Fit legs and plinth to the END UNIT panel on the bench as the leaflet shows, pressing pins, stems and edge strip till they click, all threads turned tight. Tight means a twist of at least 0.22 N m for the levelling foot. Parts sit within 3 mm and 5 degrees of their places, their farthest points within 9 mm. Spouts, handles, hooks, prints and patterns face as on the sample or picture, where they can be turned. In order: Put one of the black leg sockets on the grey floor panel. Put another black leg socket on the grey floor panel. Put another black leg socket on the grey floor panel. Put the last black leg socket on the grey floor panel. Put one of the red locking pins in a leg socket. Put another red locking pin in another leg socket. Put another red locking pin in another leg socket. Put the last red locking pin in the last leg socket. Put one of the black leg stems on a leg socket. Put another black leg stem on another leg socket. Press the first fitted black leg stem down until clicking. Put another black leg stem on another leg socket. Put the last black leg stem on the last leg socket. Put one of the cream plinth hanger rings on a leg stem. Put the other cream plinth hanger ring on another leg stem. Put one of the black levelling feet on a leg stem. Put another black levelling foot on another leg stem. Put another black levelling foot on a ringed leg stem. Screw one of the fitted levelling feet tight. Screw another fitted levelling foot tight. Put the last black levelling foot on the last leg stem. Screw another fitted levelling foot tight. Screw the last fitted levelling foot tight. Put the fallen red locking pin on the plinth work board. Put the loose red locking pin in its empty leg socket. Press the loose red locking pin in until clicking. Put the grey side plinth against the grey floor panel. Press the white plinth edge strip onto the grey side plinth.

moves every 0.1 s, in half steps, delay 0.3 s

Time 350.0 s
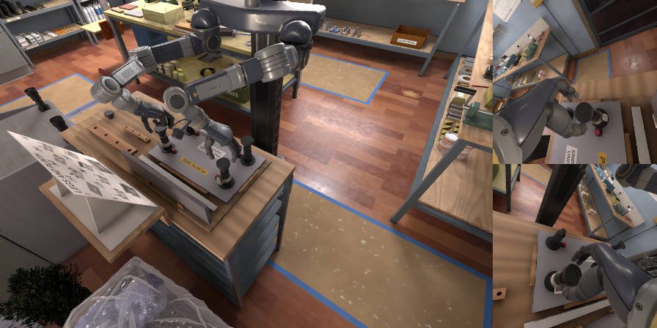C548 R407648438500600500591500541060t515509624i524584626m507584625r490541566l479539560e388606499 L474642390500600500401500511057t515489624i524417626m506416625r490459566l479461559e516579425

L502520504
L503514503
hold
L502500501
hold
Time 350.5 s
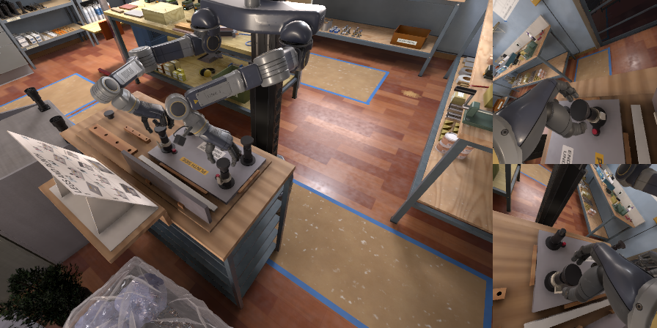C548 R407648438500600500591500541060t515509624i524584626m507584625r490541566l479539560e388606499 L474648390500600500401500510055t515488624i524418626m506418625r490460566l479461560e516582424

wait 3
L503500503
hold
hold
R503500503500498500500t500504500i500497500m500496500 L504498501500498500500t500496500i500503500m500503500
R503500503500496500500t500505500i500496500m500495500 L504498501500496500500t500495500i500505500m500505500
Rt500505500i500495500m500495500 L503500503500498500500t500495500i500505500m500505500
R502498501499502502500t500504500i500495500m500495500 L503500503500504500500t500496500i500505500m501505500
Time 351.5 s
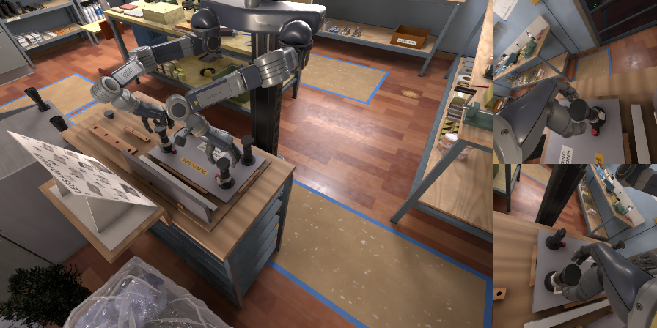C548 R407648438500600500591500541060t515509624i524584626m507584625r490541566l479539560e388606499 L474648390500600500401500510055t515488624i524418626m506418625r490460566l479461560e516583424

R502498501499504502500t500504500i500495500m500495500 Lt500501500i500506500m501505500
R503498503500510500500t500504500i500494500m500495500 L503498503500508500500i500506500m500505500
R503500503500546500500t500504500i500494500m500494500e479508535 L502498501500542500500i500501500m500505500e517476501
R502500501500586500500t500499500i500494500m500500499 L503498500502580501500m500505500
R500500503500604500500t500504499i499498499m499498499e456522593 L503498503500598500500t500496499i500504499m500501499e558454499
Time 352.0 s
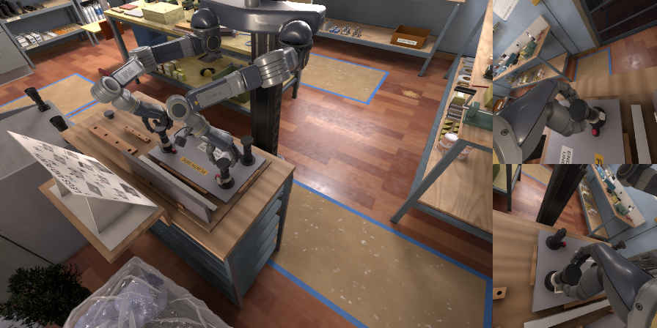C548 R407648438500600499591501541046t515515624i524577626m507576626r490541566l479539560e388606499 L474648390500600500401500510044t515484624i524425626m507425625r490460566l479461560e516583424

R499500502500608500500t501510499i499496499m499495499r500500498l500501498 L502500501500600500500t500490499i499507499m500503499r500499498l500500498e573474493
R500500500498610499500t501515498i499495499m499492498r500500497l501500497 L502500501500600500500t500485498i499509498m500505498r500500497e589506481
R501500498498610499500i499493499m500491498l501501497 L500500500500600500500t500485498i499509498m500506498l501500497e600530477
R501498498497602500500t501514498i499491499m500490498r500500497l501501497 L500500500502594501500t500485498i499510498m500507498r500500497e598536483
R500498500497594500500r500500497e492448556 L502500501502586501500r500500497l501499497e593536492
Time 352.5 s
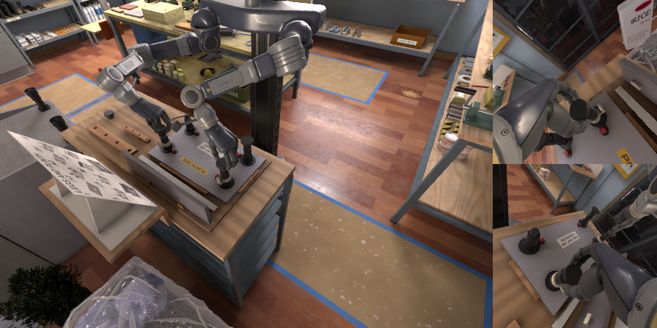C548 R407648439499600501595501469043t515517624i524573625m506575625r490541565l479539559e379609518 L475648389500600500430500572042t516485624i524427626m506429625r490460566l479461559e529574423

R499500502498586499500i499492498l500500498 L500500503499580502500r500500497e588546495
R499500502498580499500m500491497r500500497l500500498 L500500503499574502500r500500497l500500498e578548500
R499500502500576500500e505446497 L502500501500570500500r500500497l500500498
R499500502500578500500i499493499r500501497l500501498e502488478 L502500501500572500500t500487498m500506498l500500498
R497500503498582499500e502508463 L499500502500576500500t501485498r499499498l500499498
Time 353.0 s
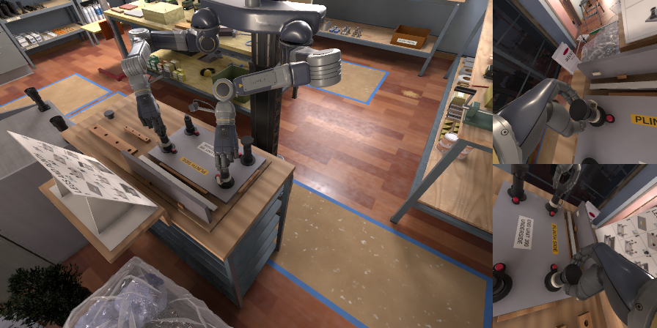C548 R407649438499600500532500405041t516517624i524572626m506574626r490541560l479540555e376599537 L474648389500600500510500600041t515484624i524427625m506429625r491460561l479460555e555583419

R497498503498584499500 L500500503500576500500l500499498
R497500503500584500500r499501499l500501498 L500500503500576500500
R499500502500584500500 L500500503500578500500t500490499i499508499m500504499r500499499l500499499
R497500503500586500500 L500500503500580500500
R497500503500588500500e532490412 L500498503498584499500r500498499e475574489
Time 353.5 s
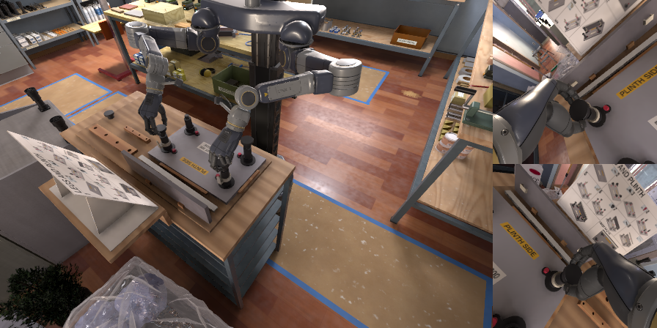C548 R407649438500600500459500409041t516517624i524573626m507574625r490541557l479541552e377593531 L474649389500600500571500570041t515484624i524427625m506429625r490460557l479459552e571592422

R499500504500592500500 L500500503498586499500t500489499m500505499
R501500506502598501500e549472413 L500500503500592500500t500490499
R501500506502604501500e562448416 L502500504498600499500
R501500506502608501500t499515497r500501499e567448426 L502500504498602499500i499509498
R501500506500598500500e559464442 L503500505500592500500
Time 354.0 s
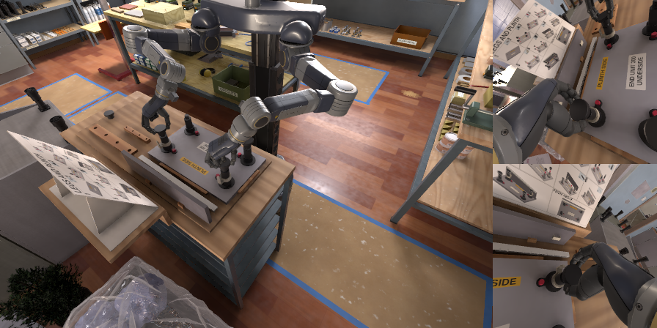C548 R406649438501600499405500469041t516517624i524572626m507574625r490542556l478542551e384591509 L474649389500600500600500501041t515484624i524426626m506429625r490458556l478458551e568609420

R502498504499558502500 L503500505500556500500t501488498i499510498m500507498
R502498504 Lt502490499i499508499m500506499
L505498504t502488498i499509498m500506498
Lt502487498i499510498
R500500503500500500500t501511499i499496499m500494499 L504498501500500500500t502490499i499507499m500505498
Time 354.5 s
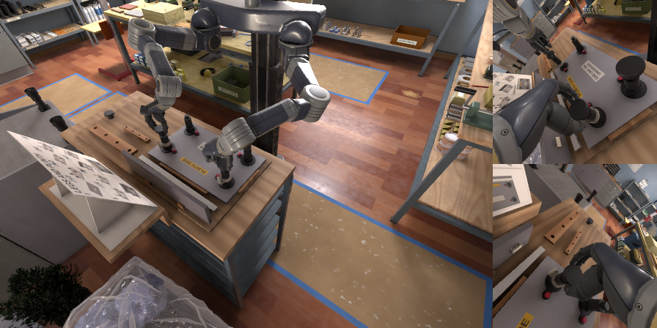C548 R406649438500600500414500551041t514517624i524572626m507574625r490543556l478542551e398580492 L473649389500600501570501429041t514484624i524427626m506429625r490457556l478458551e547609416

R500500503500504500500t500503500i500499500m500498500 L504498501500502500500t500497500i500502500m500501500
Rt500499500i500501500m500501500 L503498503498504499500t500501500i500499500m500499500
R503498503500500500500t500498500i500502500m500502500 L503500503498500499500t500503500i500498500m500498500
R503500503500486500500t500497500i500504500m500504500 L503500503500486500500t500504500i500497500m500497500e513498500
R502500501500446500500t500496500i500505500m500505500r500500501e488480524 L504500501500448500500t500505500i500495500m500495500
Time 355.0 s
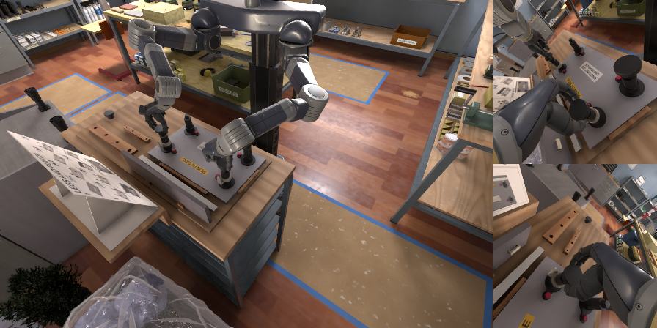C548 R406649438499600500415500553042t514516624i524572626m507574626r490543556l478542551e398580492 L473649389500600501569501427042t515484624i524426626m506428626r490457556l478458551e547609416

R499498502500410500500i500507500m500505500r500499502l500499501 L504498501498416499500i500494500m500491500r500502503l500500503
R502498504500394500500t500499500r500498506l501498505e451504565 L503496503497402500500t501500500m500494500r500502506l500501504e593504520
R503498503500394500500r500499504l500499504e436538577 L500498503499400502500i500499499r500502505l501502506
R499500502498402499500t501501500r500497504l501499506e438554581 L497498503500406503500
R497500500500408500500r500498504 L499498502500412503500r500500502l500500502
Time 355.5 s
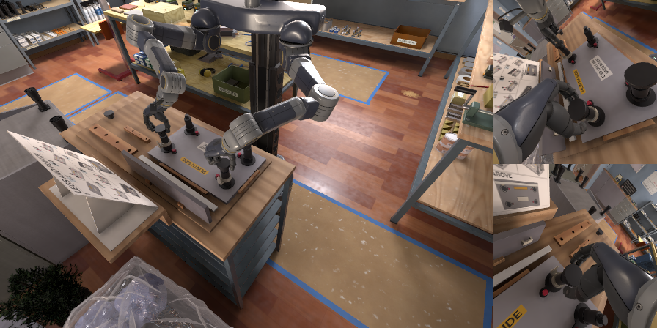C548 R406649438500600500402500518053t514512624i524578626m507580626r490543557l478542551e395577498 L474649389501600500589499455054t514489624i524420626m506421626r490458557l478458552e558609417

R500500500500412500500l501499504e458546585 L500498503500418500500r500500502l500500502
R502498501500416500500l500500502 L502498504500420500500r500500502
R500498503500418500500r500501501l500500501 L500498503502422501500r500500502
R500500503500418500500r500501501 L500498503500422503500r500500502l500501501
R502500501498418499500r500501501e489534554 L502498501500422500500
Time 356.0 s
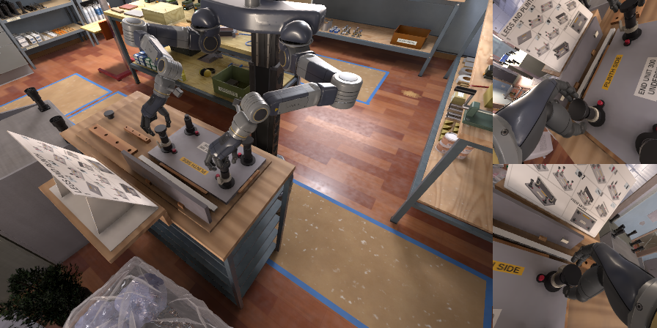C548 R407649438500600500426500432054t515512624i524581626m507581626r490539564l479539558e380588520 L474649389501600500592499539054t515488624i524419625m506418626r490460563l478460558e573600422

R502500501500418500500 L503498500500422500500
R502500501500418500500r500500501 L502500501500422500500
R502500501500418500500 L500500503500424500500
R500500503500416500500e500542484 L502498501500422500500
R503500503500412500500e504532461 L502498501500418500500
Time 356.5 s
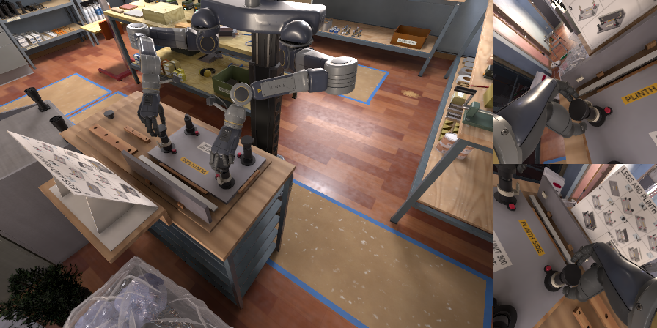C548 R407649438499600500495500400054t515512624i524581626m507581626r490540566l479539559e376597536 L475649389500600500543500590054t515488624i524419625m506418626r490460566l478461560e565588420

R503498503500406500500 L500498503500412500500
R503500503499398502500e513522422 L502500504500406500500e406512497
R503500503499394502500 L502502504501400498500e406498507
R503498503500392500500 L502502504501400498500e404476519
R503498503500392500500 L502500504500400500500e407470527
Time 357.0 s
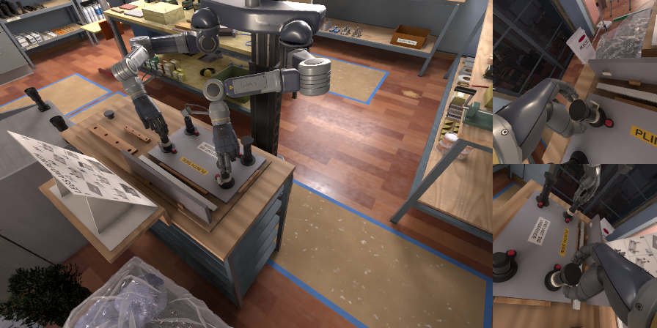C548 R407649438500600500570500428054t515512624i524581626m507581626r490540566l479539559e376609530 L474649389500600500467500595054t515488624i524419625m506418626r490460566l478461560e544588417

R503498503500392503500 L503496503499400502500e414482528
R503498503500410503500t500505500i500495500m499494500 L502496501499418502500t500495500i500505500m500506499
R503498503500450503500 L502496501500454500500
Rt500505500i500495500m500494500 Lt500495500i500505500m500505500
R500496503502502501500t500504500i500494500m500494500 L503500503500502500500t500496500i500504500m500504500
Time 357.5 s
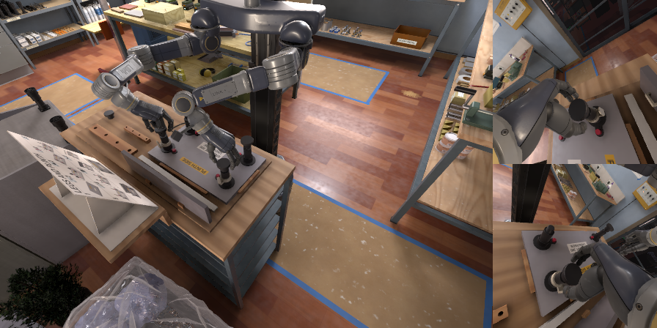C548 R407649438500600499598500521054t515512624i524581626m507581626r490540566l479539559e385607504 L474649390500600500404500528054t515488624i524419625m506418626r490460566l478461560e520583422

R500498503500526500500t500499500i500494500m500497500 L503500503500524500500t500501500i500504500m500505500
R502500501499566502500t500501500i499499500m500498499e468512554 L503500500499562502500i500499500m500505500e533466498
R502500501499596502500t501508499i499498499m500497498r500500499l500500499 L504500501500592500500t500494499i499501500m500501500
R500500503500608500500t501515498i499496499m500495498r500500497l500500497e459520596 L503498503500600500500t500487498i499504499m500501499r500499498l501499498
R500498500498610499500t502516497i499494498m500493498l501500497 L502498501502600501500t500482497i499507499m500503498r500500497
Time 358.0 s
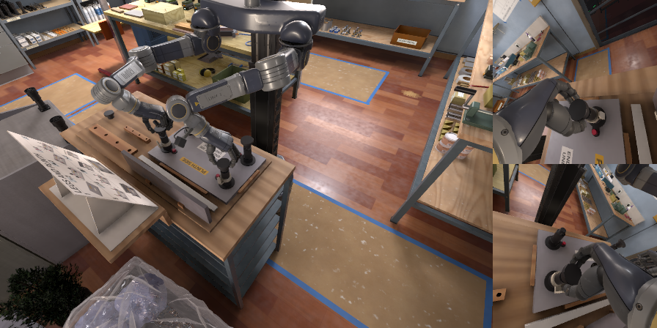C548 R407649438500600500594500535044t515515625i524574626m506574626r490540566l479539559e387606500 L474649390500600500401500515044t515484625i524425625m506426625r490460566l478461560e517585423

R500498500498610499500i499493499r500500497e473498598 L503498500500600500500t500486498m500505498r500500497l501500497e586490491
R503498500498606499500i499492499m500491498r500500497l501501498 L503498500500598500500t500486498i499508499m500507498r500500497l500500498e597522484
R503498500499598502500t501514498l501500498e489456569 L502498501500592500500i499509499r500500497l500500498e597534487
R502498501499592502500r500500497l500500498e496436549 L503498500500584503500r500500497l500500498e592540493
R502498501498584499500r500500497l500500498 L503498500502576501500
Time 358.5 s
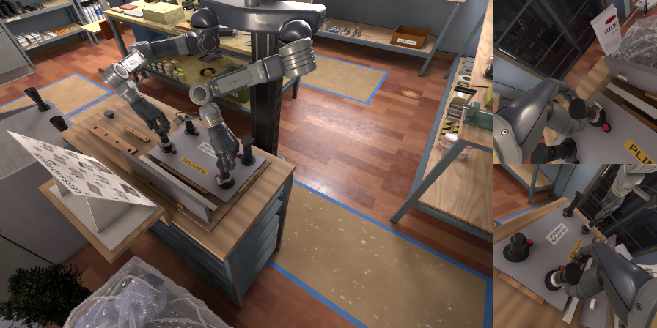C548 R407649438500600500582501443042t515518624i524575625m506574625r490540563l479539557e377609526 L474649389500600500452500588041t516482624i524424625m506426625r490460563l479460557e536575421

R502498501498578499500 L502498501500572500500r500499497l501499498e572548501
R502498501498576499500m499493498r500501498l500501498e504466493 L500500500500570500500
R502498501500578500500e502504470 L503500500502572501500i499508499r500499498l500499498
R499498502500582500500 L502500501502576501500
R499498502499584502500r500501499l500501499 L500500500500578500500
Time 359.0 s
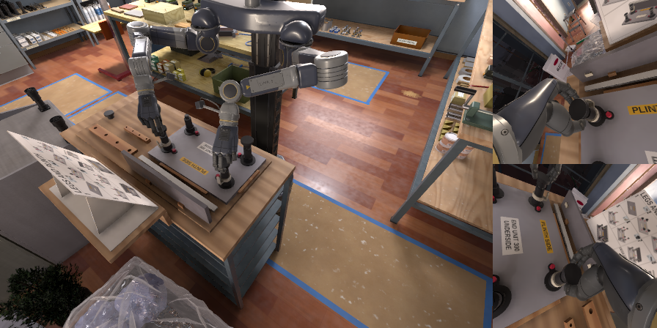C548 R407649438500600500512500401042t515517624i524574625m507573625r490540559l479540553e376593538 L474649389501600500529500596041t516482624i524425625m506427625r490460559l479460554e560585420

R502498501499584502500 L502500501500578500500t499485498m501506499r499499499l500499498
R500498500500586500500e521482419 L502500501500578500500
R499498502500588500500r499501499 L499498502500580500500
R499498502500590500500e533494413 L500500503500582500500t499490498i499506499m500504499r500499499e466574490
R500500503500594500500e539498413 L500500503500588500500
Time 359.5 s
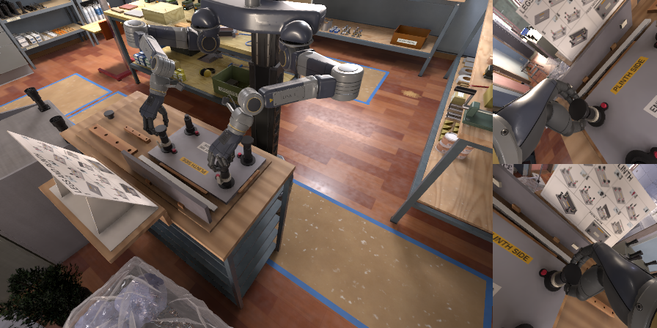C548 R407649438499600500440500420042t515517624i524574625m506574625r490541557l478541551e378590525 L474649389500600500584500554041t516482624i524425625m506427625r490459557l479459552e573597422

R499500504500602500500e552478413 L500500503498596499500t500490498
R499500504500606500500e563454422 L499500504498602499500
R499498504500608500500e565456432 L501500506500602500500t501489498i499507499m500505498
R500498503500584500500e549478450 L501498506500578500500t501487498m500506498
R500498503500540500500 L500498503498538499500t501486498i499508499
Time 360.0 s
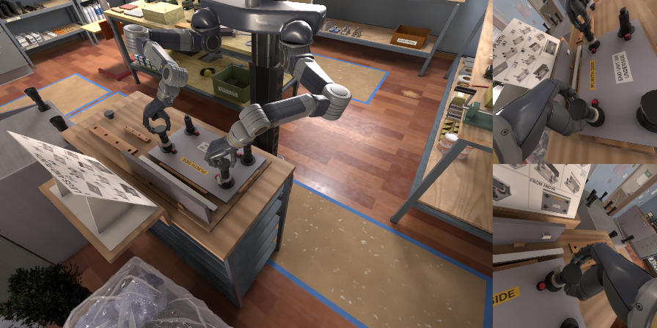C548 R406650438500600500400500496042t514517624i524574625m506573625r490542556l478542551e388587502 L474649389500600500597500476042t514482624i524425625m506426625r490457556l478458551e563611419

R501498506500510500500 L502498504
hold
R500498503 L502498504500500500500
hold
hold
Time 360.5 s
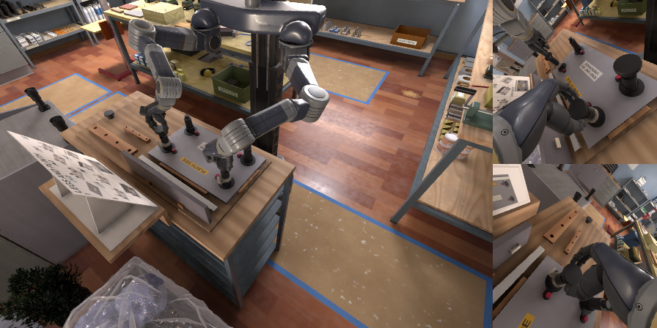C548 R406650438499600500414500551042t514517624i524574625m506573625r490542556l478542551e398581492 L474649389500600500570500428041t515482624i524425625m506426625r490457556l478458551e547609416

R500498503500504500500t501508499i500497499m500496499 L502498501500502500500t500493499i500504499m500503499
R500498503500506500500t501500500i500499500m500499500 L502498501500504500500t500499500i500500501m500501500
R500498503500502500500t500499500i500502500m500502500 Lt500502500i500499500m500499500
R500498503500488500500t500498500i500503500m500503500 L502498504499490502500t500503500i500497500m500497500e513496500
R502498501500450500500t500497500i500504500m500504500e489480522 L503500503498454499500t500504500i500496500m500496500
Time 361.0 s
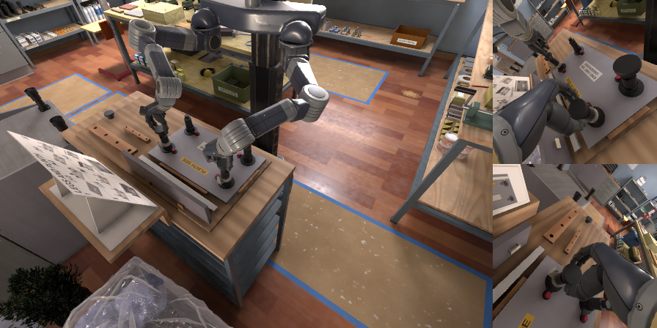C548 R406650438500600500415500552042t514517624i524574625m506573625r490542556l478542551e398581492 L474649389500600501569500428041t515482624i524424626m506426625r490457556l478458551e547609416

R502498501500412500500t500495500i500506500m500506500r500499502l500499501 L503498503498418499500t500504500i500495500m500494500r500501502l500501501
R502498504500396500500t501498500l500499504e455494564 L503498503499402502500i500497500r500503503l500502505
R502498504500394500500r500499506l500499503e440526575 L500498503499400502500r500502506l500501504
R500502503500400500500r500499504l501499505e438550581 L499498502500406503500r500501504l501502504
R497502500498408499500e446552583 L499498502500412503500l501501504
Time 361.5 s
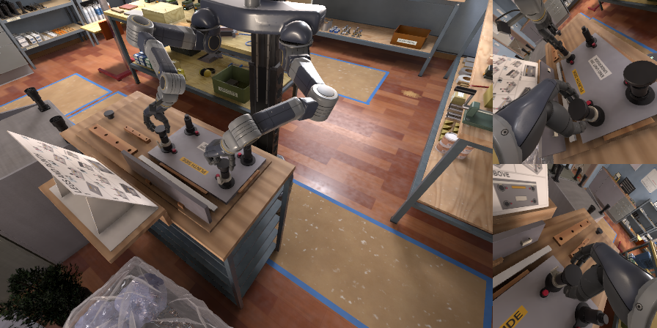C548 R406650438500600500402500520051t514512624i524579625m506578626r490542557l478541551e395577497 L474650389501600500588499453051t515487624i524420626m506421625r490458556l478458551e557609417

R500500500498412499500r500500502l501499504e455554585 L500498503500416500500r500500502l501501504
R502498501500416500500r500500502 L500498503500420500500r500500502
R500498503500418500500m501500500r500500502 L502498504502422501500r500500502e490456499
R502498501500418500500r500500502 L500498503500422503500r500500502l500500501
R502500501500416500500r500500502 L502498501500422500500r500500502
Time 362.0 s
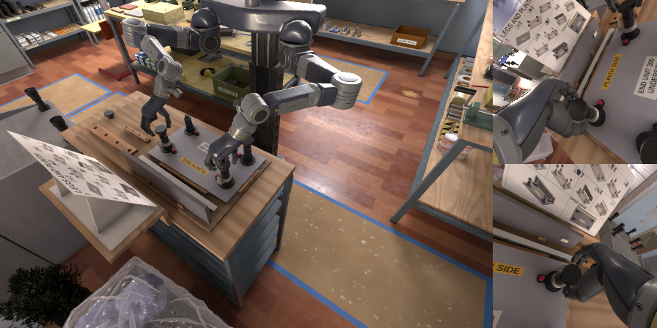C548 R407650438500600500425500434055t515512624i524581625m506581625r490540563l479539558e380588520 L474649389501600500593499537055t515488624i524418626m506419625r490460562l479461558e573600422

R500500500500418500500 L502498501500422500500r500500502
R500500503500420500500 L500498500500422500500e435480485
R502500501500420500500 L502500501500424500500
R502500501500416500500e500544484 L502498501500422500500e424488488
R503500503500412500500e503536466 L502500501500418500500
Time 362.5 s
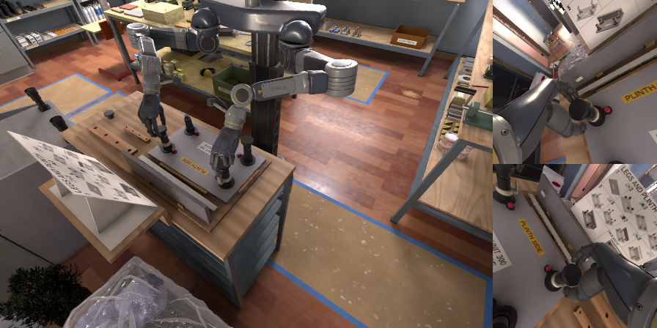C548 R407649438500600500494500400055t515512624i524581625m507581625r490540566l479539559e376597536 L474649389500600500544500590055t515488624i524418626m506419625r490460565l479461560e565590420

R503498503500406500500 L500498503500412500500
R503498503500398500500e513526425 L502500504500406500500e409512497
R503500503499394502500 L502502504500402500500e407502506
R503500503499392502500 L502502504501400498500e405480517
R503500503500392500500 L502500504501400498500e406466528
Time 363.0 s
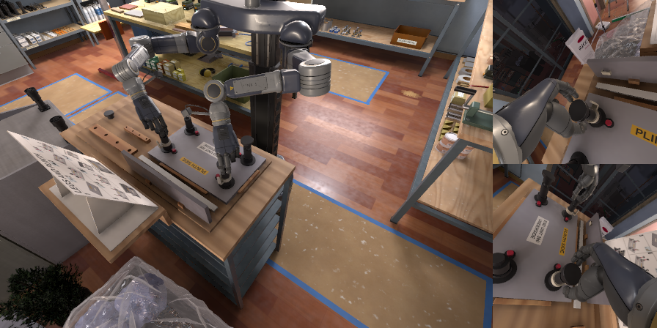C548 R407649438500600500568500427055t515512624i524581625m507581625r490540566l479539559e376608531 L474649389500600500469500595055t515488624i524418626m506419625r490460566l479461560e544588417

R503498503502392501500 L503496503499400502500e414478528
R503496503500406503500t500505500i500495500m500495500 L502496501499414502500t500495500i500505500m500505500
R503496503500446503500 L502496501500450500500
R502498504500482503500t500505500i500495500m500495500 L503500503500484500500t500495500i500505500m500505500
R502498504500500503500t500504500i500495500m500495500 L502498504500500500500t500496500i500506500m501505500
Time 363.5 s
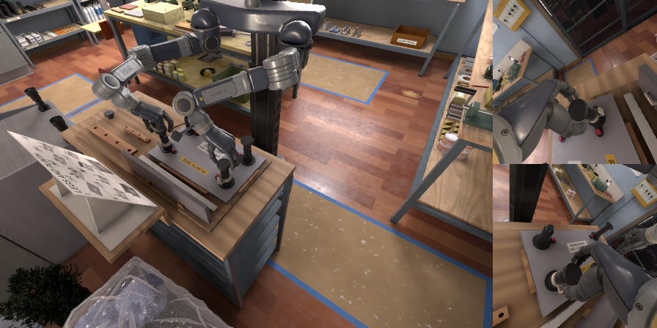C548 R407650438501600500598499519055t515512624i524581625m507581625r490540566l479539559e385607505 L474650390500600500405500530055t515488624i524418626m506419625r490460566l479461560e520584422

R500498503499522502500t500504500i500495500m500495500 L503498503500520500500t500501500i500507500m501505500e507490501
R500498500500562500500t500499500i500498500m500499500e472510549 L503500500499560502500t501500500i500502500m500501500
R502500501500594500500t501505499i500498499m500498499 L503500500500590500500t500493499i499503499m500501499r500500499
R500500503500608500500t502511498i499496499m499495498r500500497l500500498e458520598 L503498503500600500500t500486498i499504499m500502499r500500497l501500498e564458496
R499498502500610500500t502516498i499494499m499493498l501500497 L502498501500600500500t500483497i499507498m500505498
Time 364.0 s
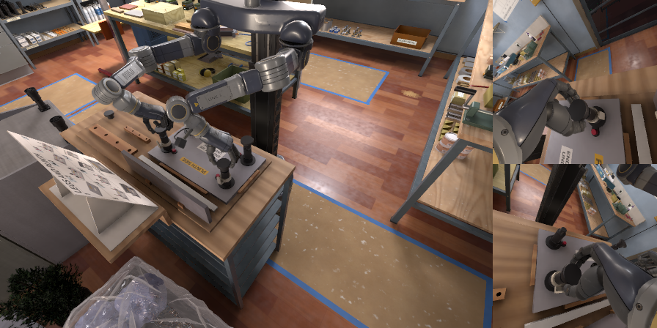C548 R407649438500600500593501536043t514516625i524575626m507575626r490540566l479539559e387606500 L474649390500600500401500514044t515485625i524426626m507426625r490460566l479461560e517585423

R500498500497610500500i499493499r500500497e473500598 L503500500500600500500r500500497l501499497e583488491
R503498500497606500500i499492499m500492498r500500497l501501497 L503500500502598501500i499509498m500507498r500500497e594512487
R503498500498600499500r500500497e488462571 L503498503502592501500r500500497l501500497e597532487
R503498500498592499500r500500497l500500498e495438550 L502498501500586500500r500500497l500500498e591544490
R502498501497584500500r500501497l500500498 L501498498499578502500
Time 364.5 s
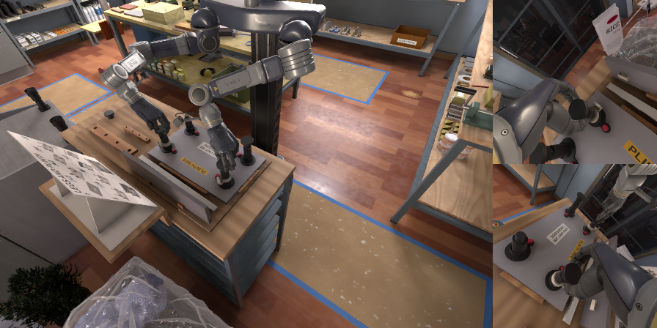C548 R407650438499600500583501444041t515518624i524575625m506575625r490540563l479539557e377609526 L474650389500600500451500587042t515482624i524425625m506426625r490460563l479461557e536576421

R502498501498578499500 L503500500500572500500r500499497l500500498e576538503
R502500501498576499500r500501498l500501498e505466491 L502498501500570500500e567550504
R502500501500578500500e501504474 L500498500502572501500l500499498
R500498500500582500500 L500500500502574501500
R497498500500586500500r500501499l500501499 L502500501500576500500r499499499l500499499
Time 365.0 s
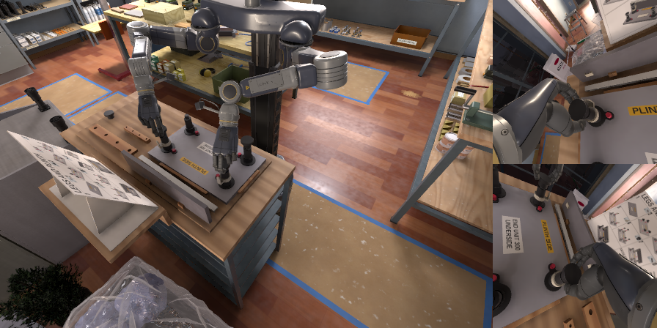C548 R407650438500600500513500401041t515518625i524574625m506574625r490540559l479540553e376593538 L474650389501600500528500596042t515482624i524426625m506426625r490460559l479460554e560585420

R499498502500586500500 L502500501500578500500
R499498502499584502500 L502500501500578500500
R499498502499586502500t501515497r499501499e526488415 L502500501500580500500t499485498r500499499l500499499e492552494
R499498502500588500500 L500498503500584500500e472566490
R499500502500594500500 L500498503498588499500
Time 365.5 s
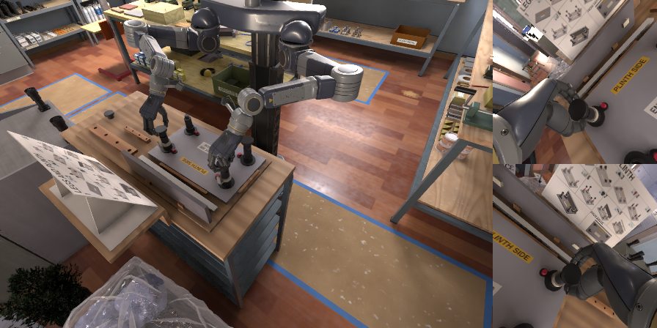C548 R407650438500600501441501419041t515518625i524574625m506574625r490542557l478541551e378590525 L474650389500600500583500555042t515482624i524426625m506426625r490459557l478459552e573597422

R500500503500602500500e552478413 L500500503498596499500
R501500506500606500500e564450420 L499500504500600500500
R501500506500608500500e565458429 L499500504500602500500
R500498503500588500500e551476449 L499498504500584500500
R500498503500544500500 L499498504500542500500
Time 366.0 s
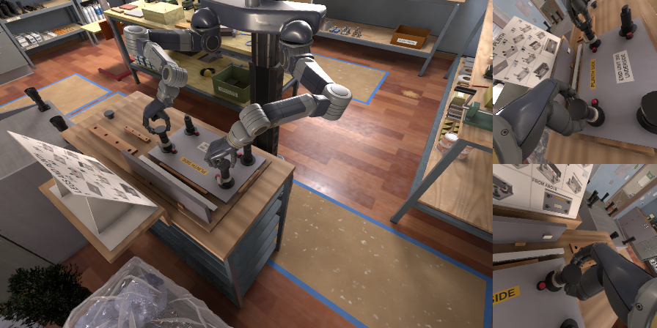C548 R406650438500600500400500493041t514518624i524574625m506574625r490542556l478542551e388587503 L474650389500600500597500477041t514482625i524426625m506426625r490458556l478458551e564611419

R499498504500512500500 L502498504
R501498506
hold
Lt502485497r500499500
R499498502500502500500t501508499i500496499m500497499 L500498503500502500500t501492499i500504500m500504500
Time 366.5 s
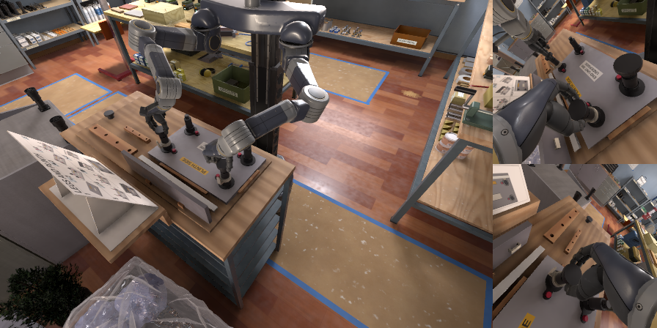C548 R406650438500600500414500552041t514517624i524574625m506574625r490542556l478542551e398581492 L474650389500600501570501428041t514482625i524426625m506426625r490458556l478458551e547609416

R500498503500504500500t499500500i500499500m500499500 L500498503500506500500t500500501i500500501m500501500r500501500
R500498503t500499500i500502500m500502500 Lt500502500i500499500m500499500r500501500e493492499
R500498503500498500500t500498500i500503500m500503500 L502500501498498499500t500502500i500497500m500497500
R500498503500472500500t501497500i500504500m500504500 L503500503498472499500t500503499i500496499m500496499
R500498500500430500500t501495500i500506500m500506500r500499502l500499501e482476534 L502498501500434500500t500504500i500495500m500494500r500501502l500501501e572508511
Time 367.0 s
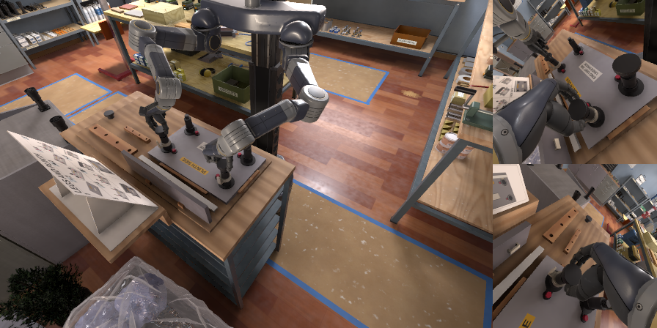C548 R406650438500600500415500553043t514516624i524574625m506574625r490542556l478542551e398581492 L474650389500600500568500427043t514483625i524425626m506425625r490458556l478458551e546609416

R502498501500402500500r501497503l500498504 L503498503499408502500m500496500r500501506l501503503
R502500504500392500500t501499500r500499506l500499503e447510570 L503498503499400502500t501501500l501502505e590496520
R502500504500396500500r500499504l501499506e435544578 L500498503499402502500l500501503
R499500502498404499500t500501500r500500503e442552582 L499498502499408502500r500500502l500500502
R498500499498410499500t500501500r500500502l501499504e454544584 L499498502502414501500r500500502l500500502
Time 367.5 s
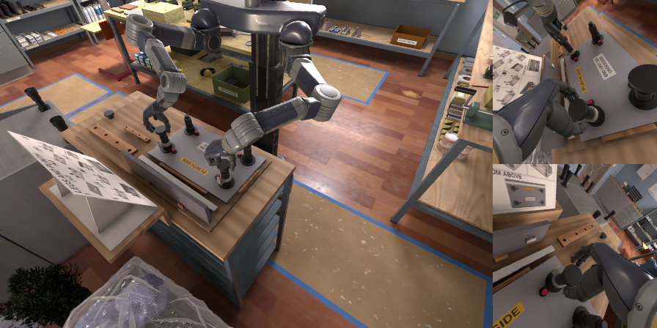C548 R406650438500600500401500510054t514511624i524580625m506581625r490541558l478540553e394577499 L474650389501600500592499462054t514488625i524420626m506419625r490459558l478460552e560610418

R500500500500414500500r500500502e460552582 L500498503502420501500r500500502
R503498503500416500500r500500502 L502498504500422500500r500500502l501500502e499458502
R502498504500418500500r500500502 L502498504499422502500r500500502
R500500503500420500500 L502498501499422502500l500500502
R500500500498420499500r500500501 L500498500500424500500l500500502
